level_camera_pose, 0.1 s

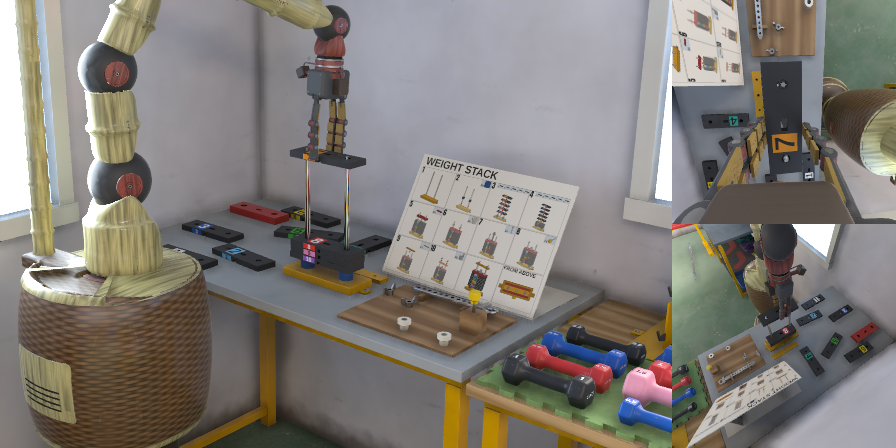R -22 531 2211, -5 100 -7, -65 -8 -75, 56. Base. Camera 1562, 0 30 95, 100 -1 0
R495633803495600493435492425056 B500500500

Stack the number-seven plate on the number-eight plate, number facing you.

R495641803495600493435491425046
